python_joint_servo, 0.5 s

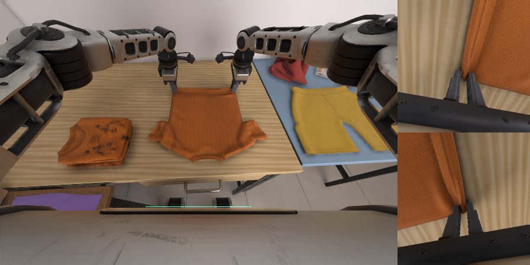R joints 88 16 -112 49 101 -68 -58, 607 -161 821, 9 0 -100, 100 0 9, 14. L joints 86 10 -106 45 96 -71 -54, 605 112 821, 9 0 -100, -100 -1 -9, 13. Torso joints 374. Base. Head 0 58. Camera 109 0 1232, 53 0 -85, 0 -100 0
right.servo_j([1.542, 0.278, -1.952, 0.849, 1.764, -1.182, -1.020])
right.gripper.move(0.014)
left.servo_j([1.494, 0.170, -1.849, 0.784, 1.669, -1.239, -0.943])
left.gripper.move(0.013)
torso.move(0.374)
base.move(0.000, 0.000, 0.000)
head.move(0.000, 1.013)

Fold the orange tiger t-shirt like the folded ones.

right.servo_j([1.549, 0.286, -1.958, 0.870, 1.699, -1.089, -0.981])
right.gripper.move(0.046)
left.servo_j([1.516, 0.173, -1.896, 0.803, 1.641, -1.136, -0.908])
left.gripper.move(0.046)
head.move(0.000, 1.014)
